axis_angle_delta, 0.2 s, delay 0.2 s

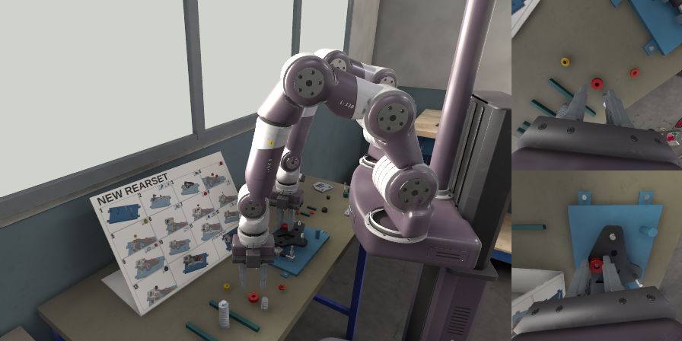R 335 -17 57, 0 0 -100, -99 17 0, 25. L 366 260 61, 0 -1 -100, -97 -26 0, 35. Base. Camera 204 871 623, 23 -89 -39, -97 -25 0

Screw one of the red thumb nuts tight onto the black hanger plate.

right position: 0.0 0.0 -0.1; rotation: 0.00 0.00 -1.00 54.4; gripper: 0.0
left position: 0.0 0.0 0.0
base: 0.0 0.0 0.0
